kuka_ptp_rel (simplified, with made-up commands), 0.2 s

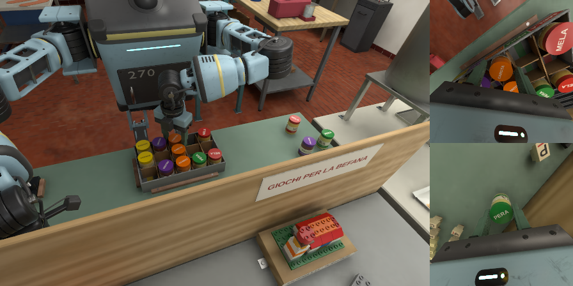R joints 117 34 -102 57 -82 82 -113, 643 -329 63, 0 0 -100, 71 70 0, 44. L joints 121 14 -101 117 92 -78 56, 355 4 64, 0 -1 -100, 71 70 0, 61. Torso joints 433. Base. Camera 917 -95 631, -64 28 -72, 35 94 6

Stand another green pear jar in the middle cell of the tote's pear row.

R: PTP_REL {A1 2.03, A2 0.20, A3 0.58, A4 0.79, A5 0.35, A6 2.28, A7 0.57}
R: GRIP(35.0)
L: PTP_REL {A1 1.60, A2 1.22, A3 1.94, A4 0.49, A5 2.42, A6 -1.53, A7 -0.92}
